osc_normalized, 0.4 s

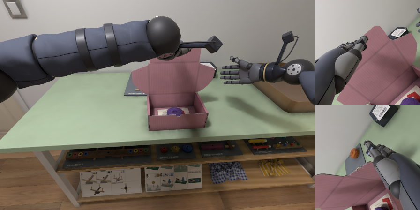R 684 -275 1028, 31 95 -11, 84 -32 -44, 30, tips 60 101 76, 27 142 99, 5 151 104, -17 139 103, -38 118 91. L 617 -89 1062, 39 -12 -91, -88 22 -41, 29, tips 56 -104 74, 26 -141 100, 4 -153 102, -18 -145 98, -40 -121 88. Base. Head -3 36. Camera 137 -5 1269, 80 -4 -59, -5 -100 0

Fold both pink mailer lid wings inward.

[0.000, 0.000, 0.000, 0.000, 0.000, 0.000, 0.38, -0.017, 0.006, -0.002, 0.001, 0.000, -0.004, 0.000, 0.000, 0.000, -0.002, 0.020, -0.023, -0.010, 0.019, -0.020, 0.102, 0.001, -0.010, 0.000, 0.000, 0.008, 0.41, 0.000, 0.000, 0.000, 0.000, 0.000, 0.000, 0.000, 0.000, 0.000, 0.000, 0.000, 0.000, 0.000, 0.000, 0.000, 0.000, 0.000, 0.000, 0.000, 0.000]
